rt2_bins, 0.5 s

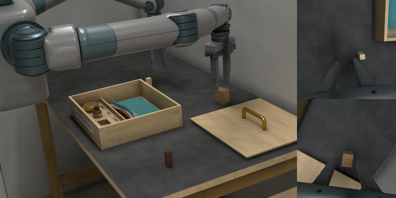R 768 -62 80, -1 0 -100, 93 38 -1, 58. L 659 244 90, 0 0 -100, -99 -11 0, 42. Base. Camera -145 -1510 741, 36 85 -38, 90 -42 -9

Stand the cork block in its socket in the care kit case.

0 129 129 109 128 127 129 145 128 128 128 128 128 128 172 128 128 128
